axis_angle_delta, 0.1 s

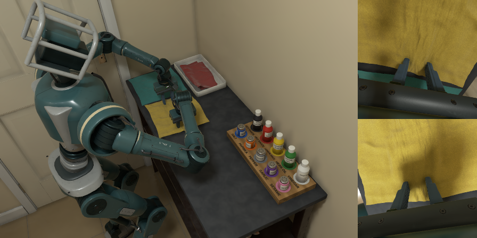R 424 -74 815, 7 27 -96, 97 -23 0, 34. L 474 111 813, 0 0 -100, -97 23 0, 34. Base. Camera -149 -1012 1897, 37 62 -69, 80 -59 -11

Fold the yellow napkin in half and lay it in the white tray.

right position: 0.1 -0.1 -0.3; rotation: -0.83 0.36 -0.43 0.1; gripper: 3.4
left position: 0.0 0.0 -0.2; rotation: -0.34 -0.10 0.94 0.1; gripper: 3.4
base: 0.0 0.0 0.0
